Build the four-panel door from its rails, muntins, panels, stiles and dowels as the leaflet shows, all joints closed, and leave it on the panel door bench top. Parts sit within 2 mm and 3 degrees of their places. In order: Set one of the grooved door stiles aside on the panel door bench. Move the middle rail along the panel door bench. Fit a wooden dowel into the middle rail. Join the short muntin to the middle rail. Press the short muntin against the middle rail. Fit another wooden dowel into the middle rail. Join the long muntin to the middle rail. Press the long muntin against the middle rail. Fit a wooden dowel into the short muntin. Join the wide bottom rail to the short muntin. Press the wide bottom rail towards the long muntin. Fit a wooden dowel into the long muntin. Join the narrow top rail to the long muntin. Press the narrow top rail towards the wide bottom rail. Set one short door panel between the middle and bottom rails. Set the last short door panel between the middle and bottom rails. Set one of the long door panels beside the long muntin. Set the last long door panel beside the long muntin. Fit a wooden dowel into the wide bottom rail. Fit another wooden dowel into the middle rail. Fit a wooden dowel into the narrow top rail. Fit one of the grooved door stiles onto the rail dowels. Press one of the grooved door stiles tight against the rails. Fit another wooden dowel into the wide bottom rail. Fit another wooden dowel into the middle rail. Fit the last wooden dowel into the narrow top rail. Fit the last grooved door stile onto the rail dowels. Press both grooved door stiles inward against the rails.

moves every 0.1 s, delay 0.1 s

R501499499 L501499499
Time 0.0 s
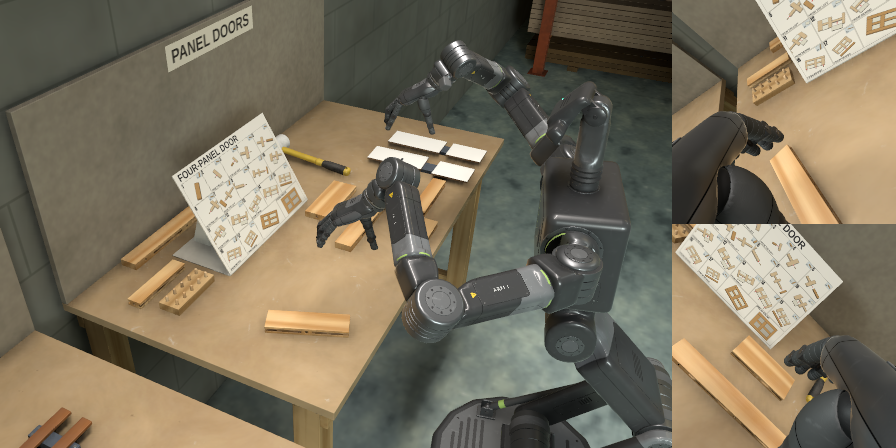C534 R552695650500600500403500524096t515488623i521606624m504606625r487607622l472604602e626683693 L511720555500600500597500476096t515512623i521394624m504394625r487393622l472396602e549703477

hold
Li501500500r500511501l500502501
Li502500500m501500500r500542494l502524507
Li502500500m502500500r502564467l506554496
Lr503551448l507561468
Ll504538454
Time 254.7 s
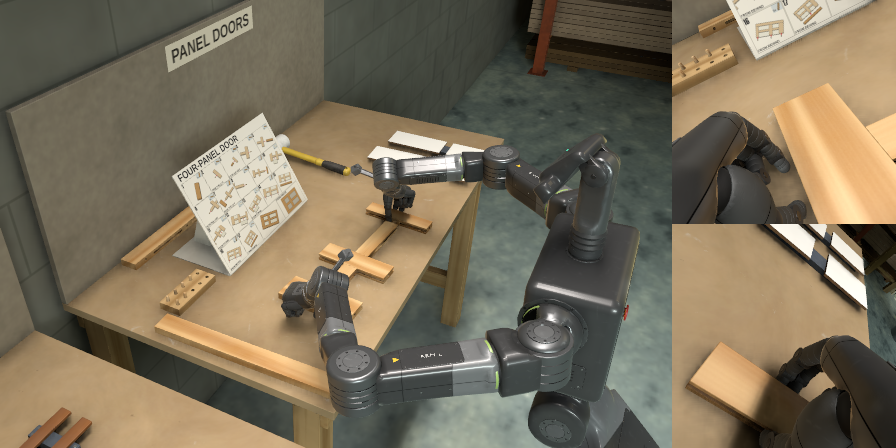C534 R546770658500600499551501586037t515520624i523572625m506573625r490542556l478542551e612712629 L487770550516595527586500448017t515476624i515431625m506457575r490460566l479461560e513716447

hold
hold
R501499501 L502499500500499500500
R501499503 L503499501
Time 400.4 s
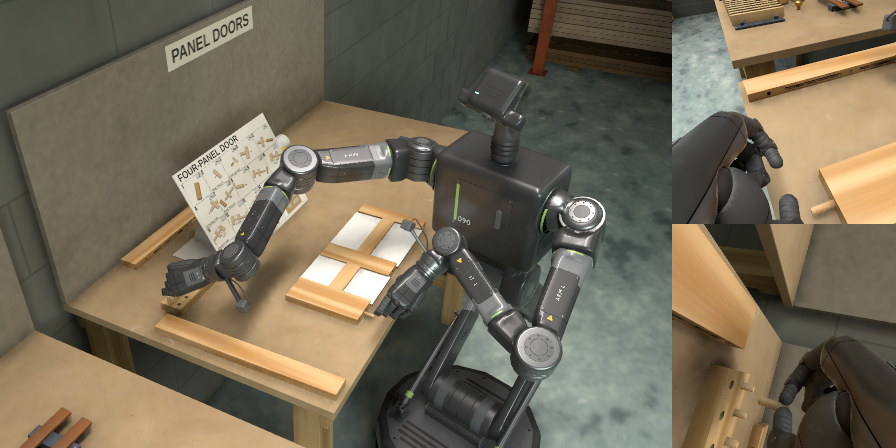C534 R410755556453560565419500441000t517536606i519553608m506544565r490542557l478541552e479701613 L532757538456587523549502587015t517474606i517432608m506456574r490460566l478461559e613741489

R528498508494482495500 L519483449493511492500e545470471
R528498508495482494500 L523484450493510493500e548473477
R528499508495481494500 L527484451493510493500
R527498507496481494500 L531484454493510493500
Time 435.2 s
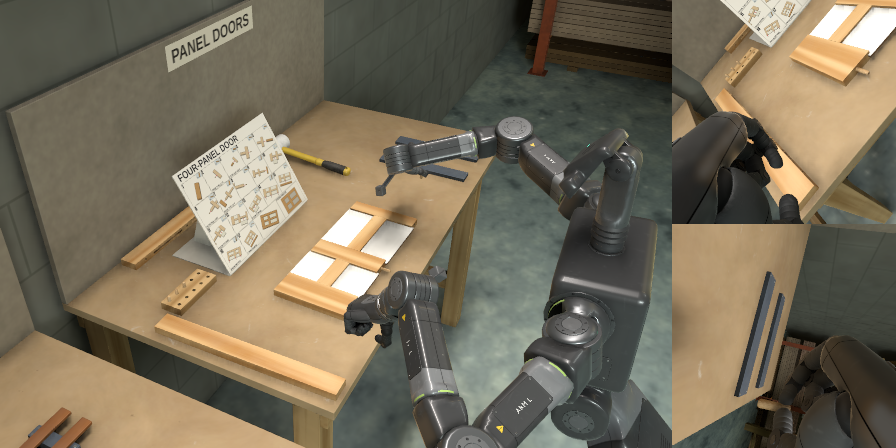C534 R567739668575557534458500591000t517535606i519553608m507545564r490542558l478541552e618694633 L521735493499600500571500430015t517474606i517432608m506456574r490460566l478461559e552711401

R501500497500502504500
R502502495501504508500
R503505493501506512500
R504506492501508515500
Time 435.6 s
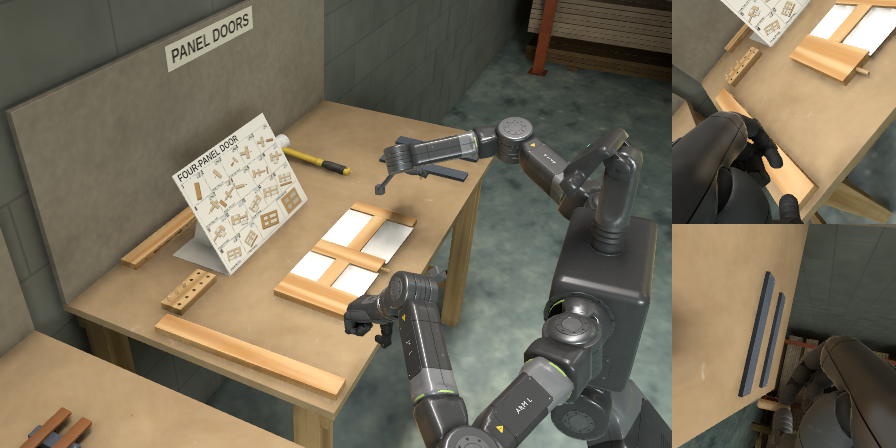C534 R567739667571562532461497592000t517535606i519553608m507545564r490542558l478541552e620695634 L521735492499600500571500430015t517474606i517432608m506456574r490460566l478461559e552711401

R504507491501509517500e511503505
R503507490501509518500e509494503
R503507490501509518500e510490503
R503506490501509518500e511493503
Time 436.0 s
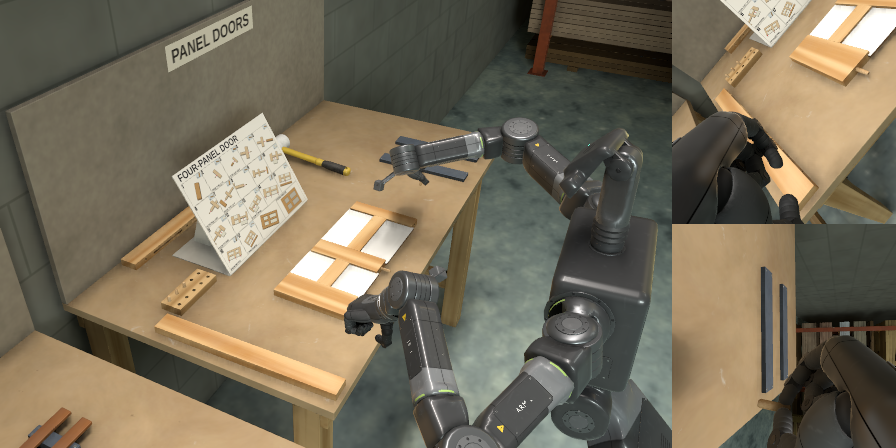C534 R568743664560576526473489596000t517535606i519553608m507545564r490542558l478541552e623695636 L522735493499600500571500430015t517474606i517432608m506456574r490460566l478461559e552710401

R504508490501509517500e513502505
R504506490501509518500e512503505
R505509490501509517500
R504508490501509518500t502504498i501496498
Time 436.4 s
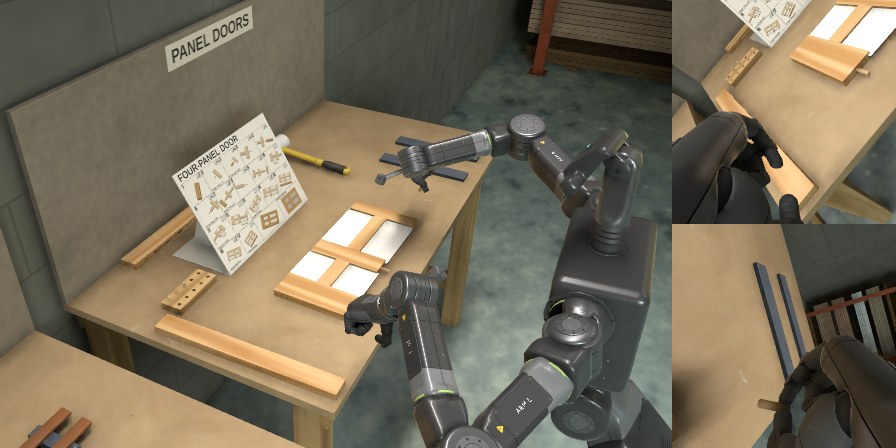C534 R568747659542588520489483598000t517535606i519553608m507545564r490542558l478541552e628694637 L521735493499600500571500430015t517474606i517432608m506456574r490460566l478461559e552711401

R504508489500509517500
R504508489500510518500
R504508490501510517500
R504507490501509517500
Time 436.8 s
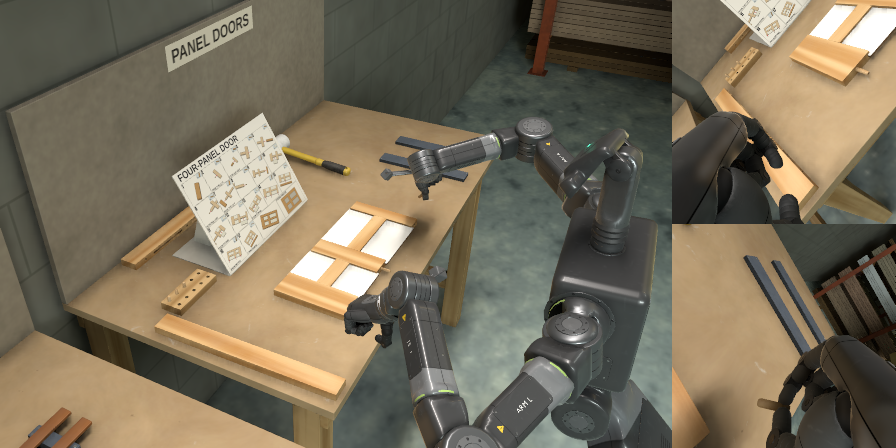C534 R569751655521596517506482598000t518535606i519553608m507545564r490542558l478541552e633698640 L522735493499600500571500430015t517474606i517432608m506456574r490460566l478461559e552711401

R504506489501509517500
R504505489501509518500
R504505489501509518500
R504505489501509518500e511504502
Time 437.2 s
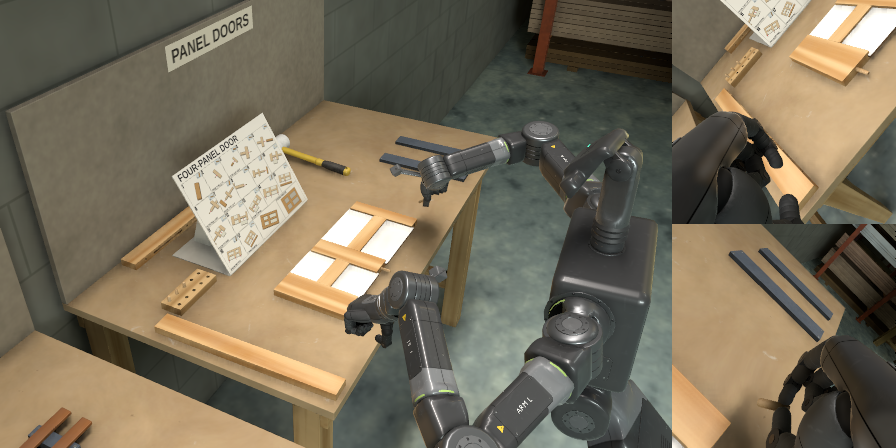C534 R569754651499599517523484596000t518535606i519553608m507545564r490542558l478541552e638701641 L522735493499600500571500430015t517474606i517432608m506456574r490460566l478461559e552711401

R504506489501509517500
R504508489501509517500
R504512488500509517500
R503514489501508517500
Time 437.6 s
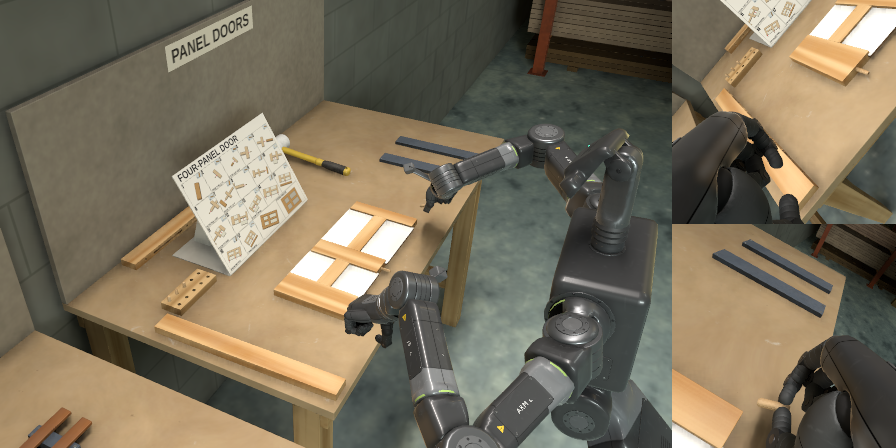C534 R570757646477595519538490592000t518535606i519553608m507545564r490542558l478541552e643704642 L522735493499600500571500430015t517474606i517432608m506456574r490460566l478461559e552711401

R502518492501507514500
R500522495501505510500
R497524498500503506500
R495525500
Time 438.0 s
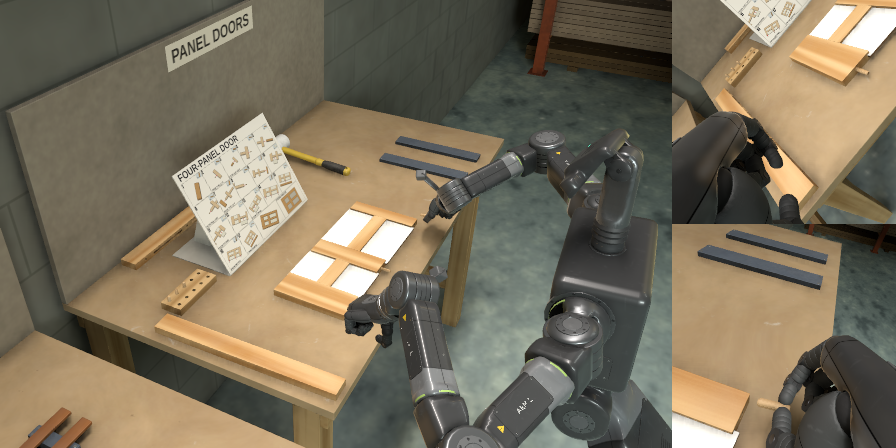C534 R570765643460588524549499587000t518535606i519553608m507545564r490542558l478541552e644710643 L522735493499600500571501430015t517474606i517432608m506456574r490460566l478461559e552711401

R495521502500501501500
R497516502
R499509501
hold
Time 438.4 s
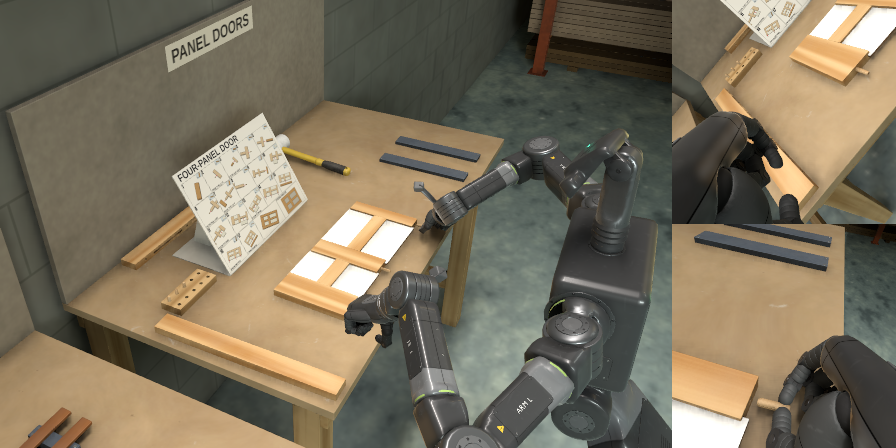C534 R568773644459588524550500587000t518535606i519553608m507545564r490542558l478541552e642712642 L522735493499600500571500430015t517474606i517432608m506456574r490460566l478461559e552711401

hold
hold
R500498501500500501500
R499498501
R498498501501501501500
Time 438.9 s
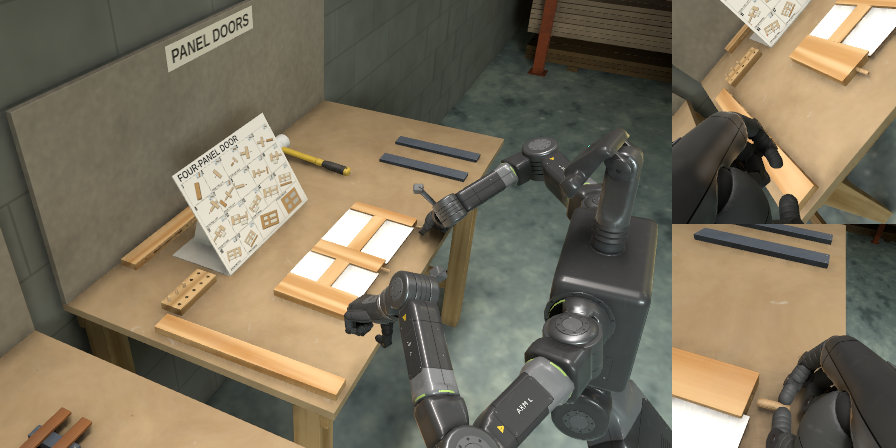C534 R567774644458588524550500586000t518535606i519553608m507545564r490542558l478541552e642713642 L522735493499600500571500430015t517474606i517432608m506456574r490460566l478461559e552711401

R498499501501501501500
R498499501
R498499501
R498499501
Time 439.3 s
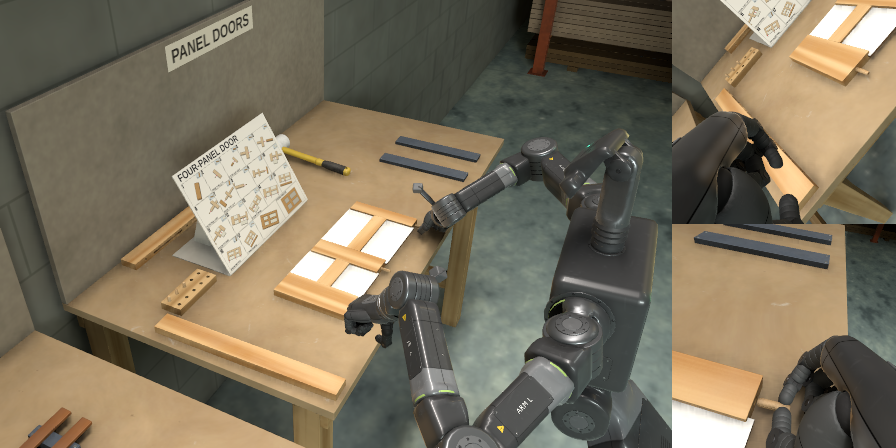C534 R567773644458587525551500586000t518535606i519553608m507545564r490542558l478541552e642713642 L522735493499600500571500430015t517474606i517432608m506456574r490460566l478461559e552711401

R498499502
R498499502
R498499501
hold
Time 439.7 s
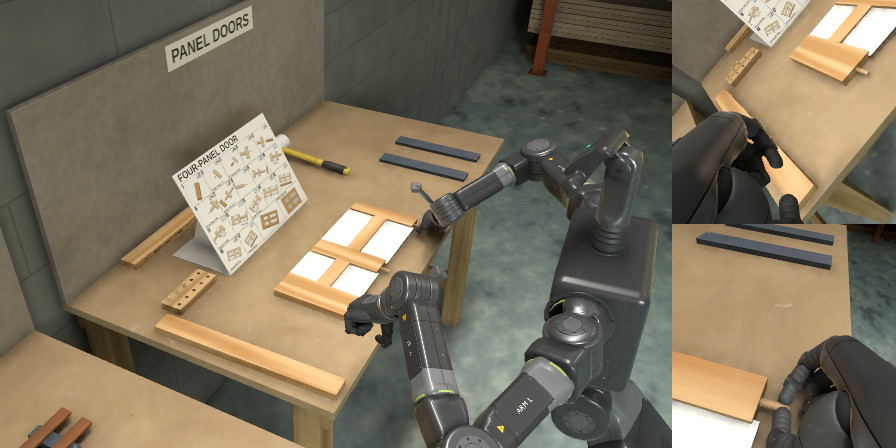C534 R565773645458587525551500586000t518535606i519553608m507545564r490542558l478541552e641713642 L522735493499600500571501430015t517474606i517432608m506456574r490460566l478461559e552711401

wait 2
Rt500502500i500498499
Rt500499500i500499500
Ri500501500
Rt500498500i500502500
Rt500497500i500503499
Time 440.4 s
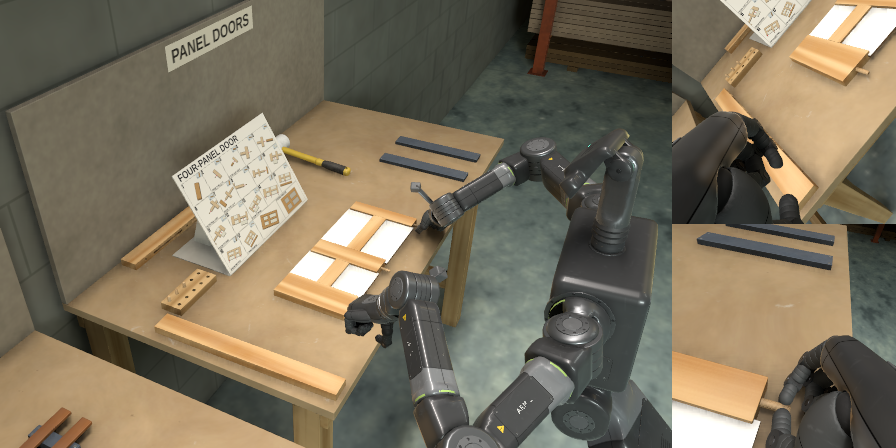C534 R565773645458587525551500586000t518534606i519554608m507545564r490542558l478541552e641713642 L522735493499600500571501430015t517474606i517432608m506456574r490460566l478461559e552711401

Rt500497500i500503500
Rt500493501i499511500m500499504r500499502l500499502
Rt499492500i498512500m500500506r500498504l500499504
Rt499495500m500500506r500497504l500499503
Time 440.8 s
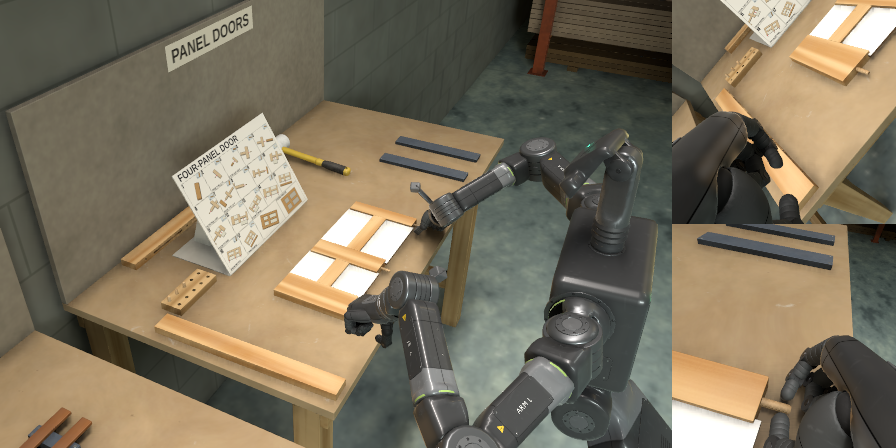C534 R565773645458587525551500586009t518529607i519561608m507544566r490542559l478540553e641713642 L522735493499600500571500430015t517474606i517432608m506456574r490460566l478461559e552711401

Rt500499500m500500506r500499505l501498503
Rt500501500i500501500r500500504l501499503
Rr500501504
Rr500500502
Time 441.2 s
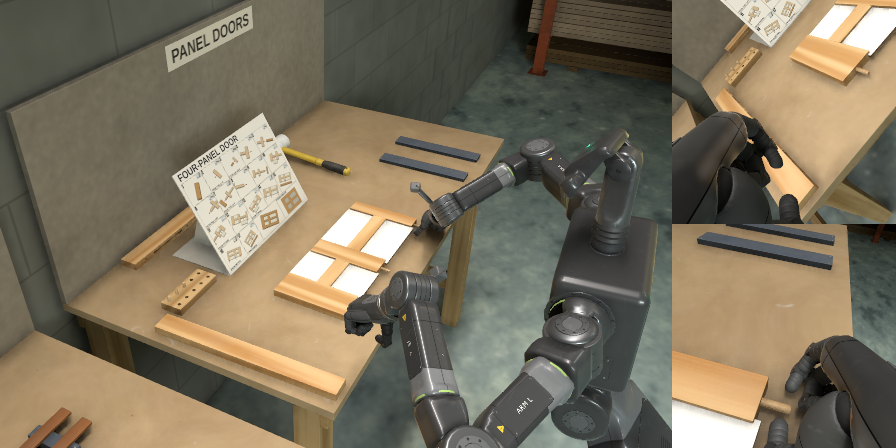C534 R565773645458587525551500586015t517526607i517568608m507544573r490540564l479538557e641713642 L522735493499600500571500430015t517474606i517432608m506456574r490460566l478461559e552711401

Rr500500501l500500501
Rm500500501l500500501
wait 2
Lt500500501i500499502m500500501
Lt501506509i499492511m499499512
Lt501518517i501477517m498490532
Lt501529516i503468513m499462546
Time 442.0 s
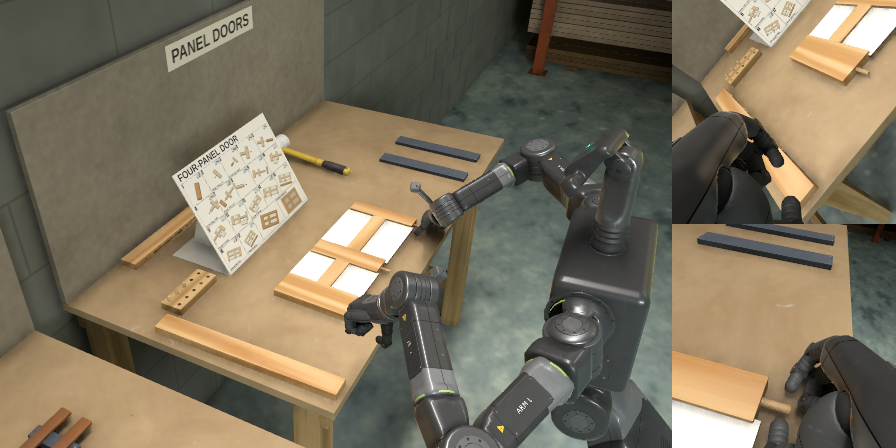C534 R565773645458587525551500586015t517526607i517568608m507544574r490540566l479539559e641713642 L522735493499600500571500430021t518477612i517426615m506457582r490460566l478461559e552711401

Lt501531508i506474505m501441537
Lt498520501i506487500m502455518
Lt497509498i504495499m502475502
Lt497503499m500489500
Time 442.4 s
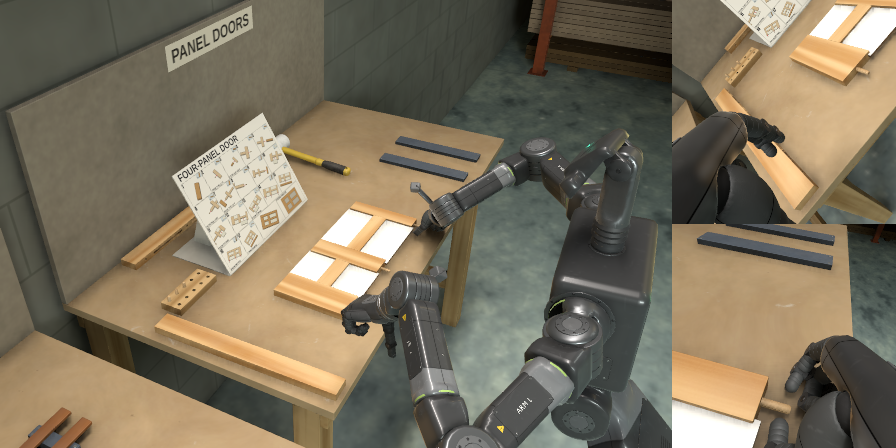C534 R565773645458587525551500586015t517526607i517568608m507544574r490540566l479539559e641713642 L522735493499600500571500430096t517510624i523396625m506402626r490460566l478461559e552711401

Lm500493500
hold
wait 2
R502496499 L496501501500496500500t500495501i500510501m500505500
R504492498 L491503503500491500500t500490501i500516501m500511500
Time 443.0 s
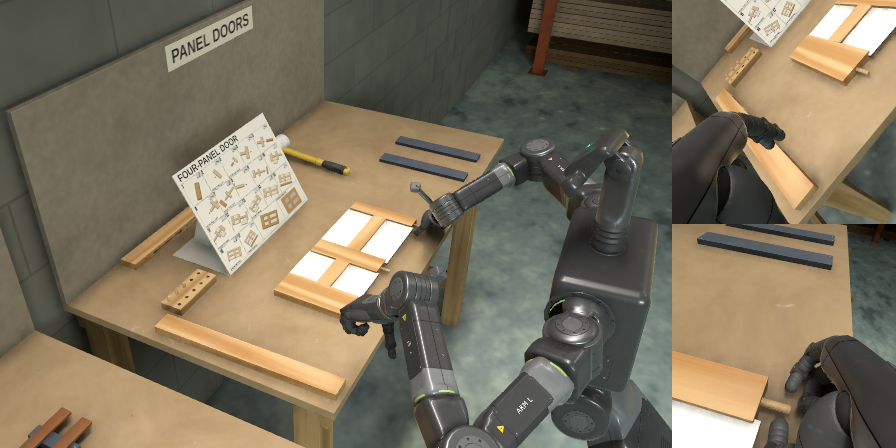C534 R565773645458587525551500586015t517526607i517568608m507544574r490540566l479539559e641713642 L522735493499600500571500430096t515512623i524394624m506394625r490460566l478461559e552711401

R506487497 L486505505500487500500t500488501i500515501m500512500
R507483497 L482506507500484500500t500487500i500506500m500512500
R508479496 L480507507500482500500t500498500i500502500m500501500
R507477496 L479507507500481500500t500494500i500505500m500503500r500499499l501500499
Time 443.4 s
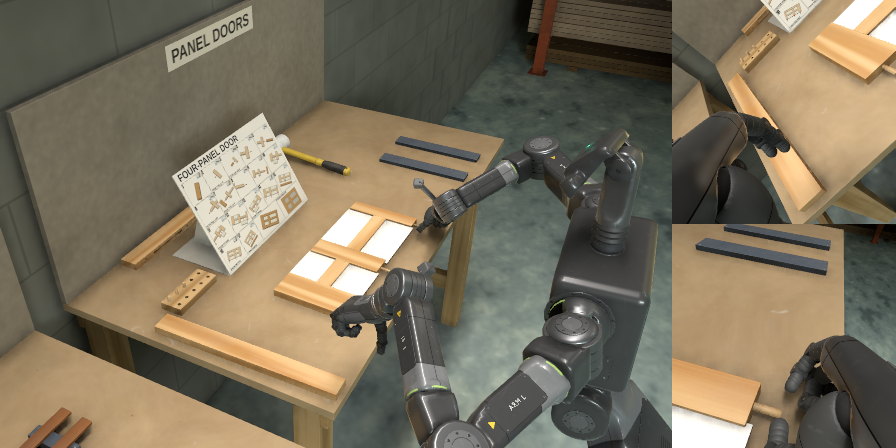C534 R567769644458587525551500586015t517526607i517568608m507544574r490540566l479539559e643712642 L516737494500600500582500443075t515499624i524410625m506407625r490460566l478461559e548712405

R505478497 L479507507500481501500t500497500i500502500m500504500r500499500l501500500
R504482498 L479507507500480501500t500495500m500503500
R502489499 L479507507500480500500t500499500m500501500r500500501
L479507507500480500500m500502500
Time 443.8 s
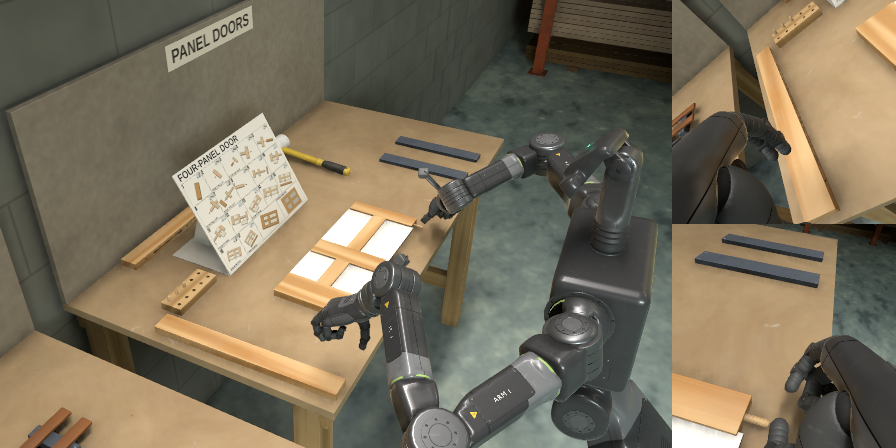C534 R569761643458587525551500586015t517526607i517568608m507544574r490540566l479539559e645709643 L507741497500600500594500467067t515494624i524413625m506411625r490459566l479461559e542714413

L479507507500481501500m500502500
L479507507500481501500
L479507507500481500500
L479507507500481500500e489501525
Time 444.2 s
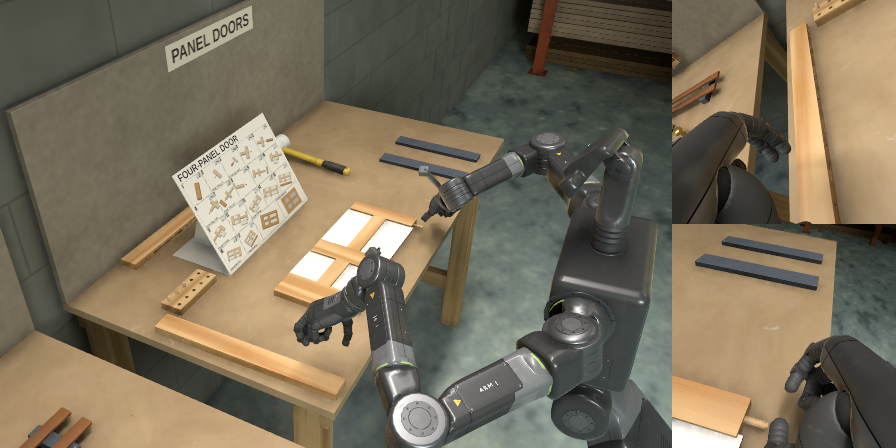C534 R569760643458587525551500586015t517526607i517568608m507544574r490540566l479539559e645709643 L498744500500600500600500494066t516494624i524413625m506413626r490460566l479461559e536717423

Re500496500 L479507507500481501500e490500525
L479507507500481501500
L479507507500481500500
L479508506500481500500
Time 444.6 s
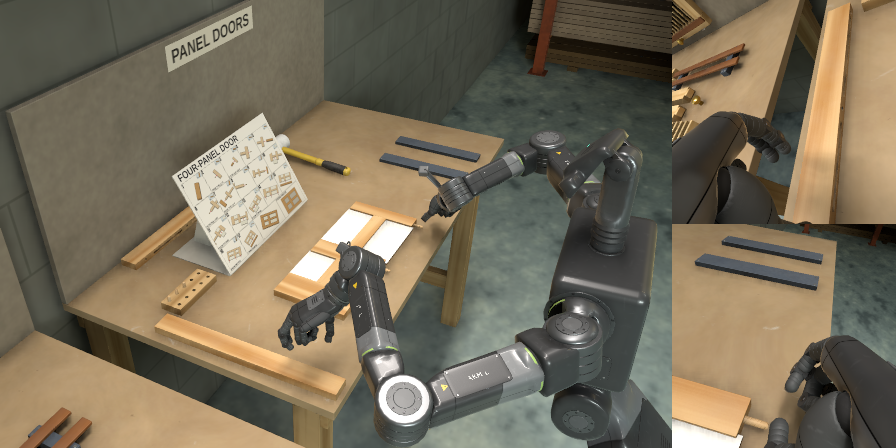C534 R569760643458587525551500586015t517526607i517568608m507544574r490540566l479539559e645708643 L489747503500600500598500521066t516494624i524413625m506413626r490460566l479461559e532717433

L479507507500481500500
L479507507500481500500
L479506507500481501500
L479507506500481501500
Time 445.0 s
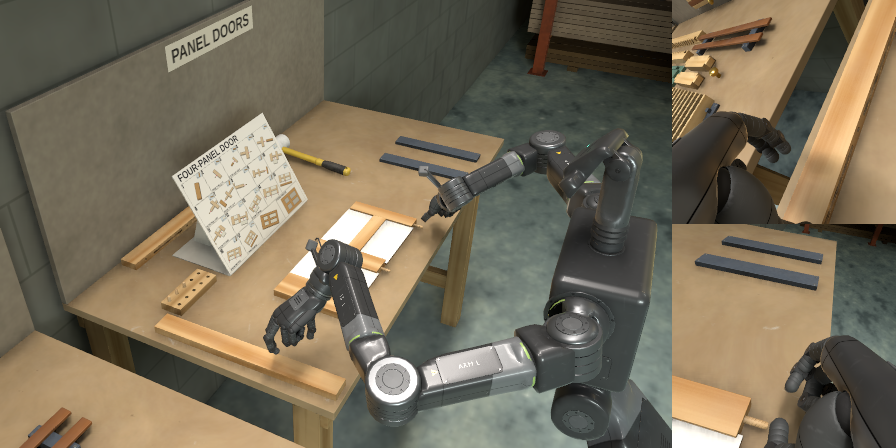C534 R569760643458587525551500586015t517526607i517568608m507544574r490540566l479539559e645708643 L479751506501600500587499550066t516494624i524413625m506413626r490460566l479461559e529719448

L479507506500480501500
L479507507500481500500
L479507507500481500500
L479507506500481501500
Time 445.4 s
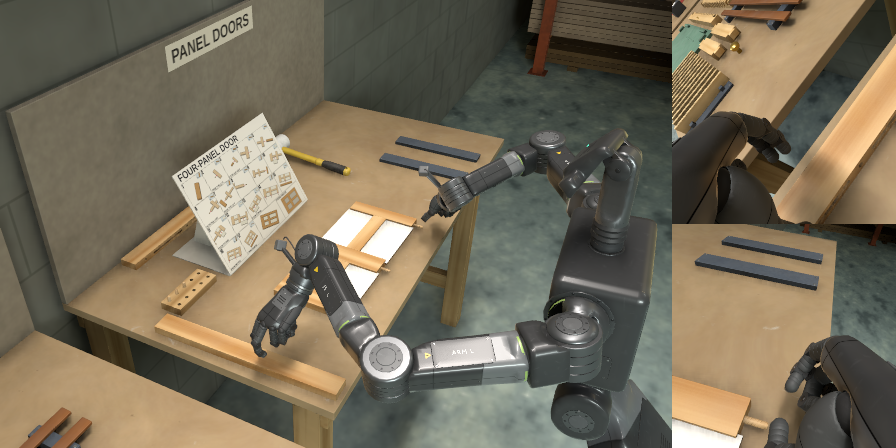C534 R569760643458587525551500586015t517526607i517568608m507544574r490540566l479539559e645708643 L471754509500600500572500569066t516494624i524413625m506413626r490460566l479461559e528719458

L479507506500481501500
L481506506500482501500
L484505505500485501500
L488504503500489501500
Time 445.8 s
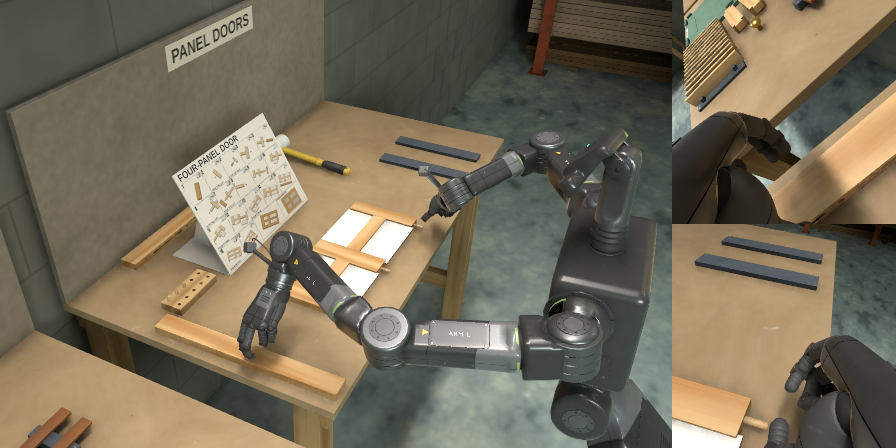C534 R569760643458587525551500586015t517526607i517568608m507544574r490540566l479539559e645708643 L461758512501600500549500587066t516494624i524413625m506413626r490460566l479461559e530716480

L494501501500494501500
hold
L500499498
L500499498500500500500
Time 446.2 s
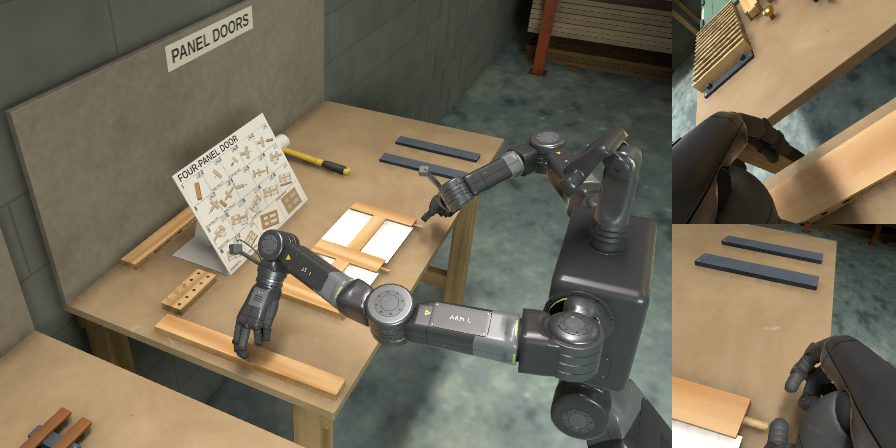C534 R569760643458587525551500586015t517526607i517568608m507544574r490540566l479539559e645708643 L459759513500600500542500591066t516494624i524413625m506413626r490460566l479461559e531714486

hold
hold
R501499499
hold
